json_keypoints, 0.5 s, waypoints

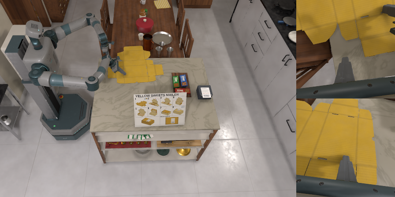R 734 45 18, 57 4 -82, 7 -100 0, 0. L 573 223 63, 10 0 -99, -1 -100 0, 0. Base. Camera 859 -1394 1637, 5 57 -82, 100 -4 3
{"right": {"points": [664.9, 40.4, 116.1, 733.2, 55.2, 18.0, 734.6, 35.3, 18.0]}, "left": {"points": [561.1, 222.5, 182.6, 573.1, 212.8, 63.2, 573.2, 232.8, 63.3]}, "base": [0.0, 0.0, 0.000]}

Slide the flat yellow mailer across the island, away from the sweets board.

{"right": {"points": [631.3, 25.1, 114.0, 699.4, 40.1, 15.8, 700.8, 20.1, 15.8]}, "left": {"points": [561.4, 222.5, 182.3, 573.3, 212.8, 62.8, 573.4, 232.8, 62.9]}, "base": [0.0, 0.1, 0.000]}
